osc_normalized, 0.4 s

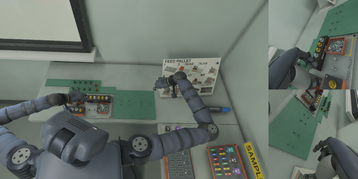R 477 -442 157, 17 -24 -96, 33 93 -17, 44, tips 15 6 124, 15 87 125, 6 44 74, -10 40 66, -21 39 59. L 464 96 101, 12 -4 -99, -61 79 -11, 29, tips 15 -25 125, 24 -68 125, 7 -69 125, -10 -41 59, -22 -40 54. Camera -82 -153 1062, 54 -10 -84, -11 -99 5

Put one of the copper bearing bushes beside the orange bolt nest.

[-0.177, -0.541, 0.019, -0.059, -0.134, -0.592, 0.08, 0.000, 0.000, 0.000, 0.000, 0.000, 0.000, 0.000, 0.000, 0.000, 0.000, 0.000, 0.000, 0.000, 0.000, 0.000, 0.529, -0.288, 0.011, 0.030, 0.090, -0.002, 0.33, 0.000, 0.000, 0.000, 0.000, 0.000, 0.000, 0.000, 0.000, 0.000, 0.000, 0.004, 0.024, 0.002, 0.005, 0.020]
